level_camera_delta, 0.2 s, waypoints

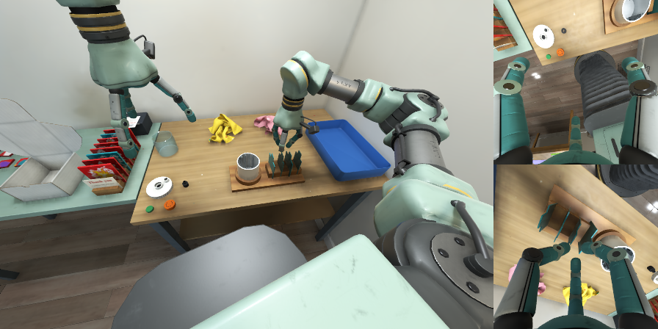R 131 390 447, 0 100 0, -99 0 -16, 21, tips 0 -19 147, 16 9 146, -16 9 146. L -201 204 297, 0 100 0, 91 0 40, 142, tips 0 82 147, 71 -41 147, -71 -41 147. Camera 554, 0 74 67, 100 0 0

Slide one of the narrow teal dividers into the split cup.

R502531499501501500501t500499499i500500500m500500500 L500500500500500500500
